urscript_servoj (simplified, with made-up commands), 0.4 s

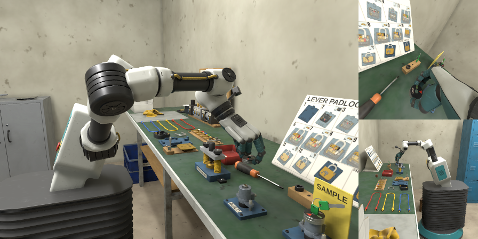R joints 27 127 100 -88 70 -89, 515 -453 111, 23 11 -97, 33 -94 -3, 32, tips 15 22 124, 24 69 126, 6 69 125, -10 42 56, -22 42 51. Torso joints 72. Base. Camera 63 -1036 365, 36 91 -19, 93 -37 -2
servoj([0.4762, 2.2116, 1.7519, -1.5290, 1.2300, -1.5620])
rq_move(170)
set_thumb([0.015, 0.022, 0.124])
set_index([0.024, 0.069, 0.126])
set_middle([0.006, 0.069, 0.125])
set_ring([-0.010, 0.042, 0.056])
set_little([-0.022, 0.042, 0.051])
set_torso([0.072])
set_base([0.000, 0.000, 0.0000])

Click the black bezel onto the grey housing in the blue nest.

servoj([0.5415, 2.1467, 1.7756, -1.6427, 1.4537, -1.3038])
rq_move(210)
set_thumb([0.016, 0.034, 0.123])
set_index([0.023, 0.061, 0.124])
set_middle([0.006, 0.065, 0.124])
set_ring([-0.011, 0.042, 0.057])
set_base([0.000, 0.000, -0.0003])
